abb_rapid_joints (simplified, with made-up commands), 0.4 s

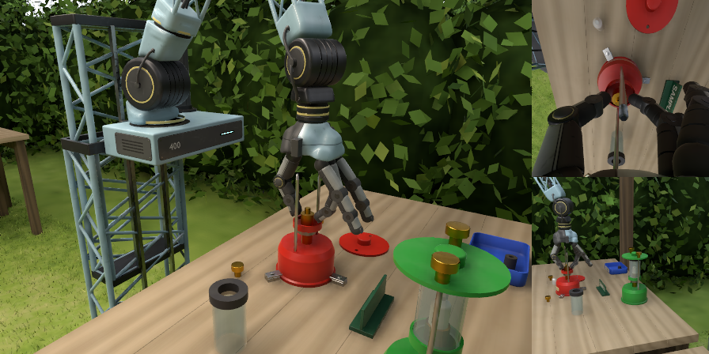R joints -10 26 -21 126 18 31 -25, 564 -73 140, 0 0 -100, 100 1 0, 29, tips 0 -29 175, 30 109 169, 0 24 178, -30 109 169. Torso joints 569. Camera 875 -686 426, -53 79 -31, 83 56 0
MoveAbsJ [-10.0,25.7,-21.2,126.1,17.7,31.1,-25.0], v10, fine, tool0;
g_MoveTo 29.4;
Set_thumb [0.0,-28.7,175.5];
Set_index [30.3,108.5,169.1];
Set_middle [0.0,24.0,177.7];
Set_ring [-30.3,109.4,169.0];
Set_torso [568.8];

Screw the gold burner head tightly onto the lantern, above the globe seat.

MoveAbsJ [1.5,24.3,-8.0,126.3,7.3,30.0,-62.7], v150, fine, tool0;
g_MoveTo 22.6;
Set_thumb [0.0,-24.2,175.4];
Set_index [30.3,124.5,156.9];
Set_middle [0.0,21.2,177.7];
Set_ring [-30.3,124.7,157.0];
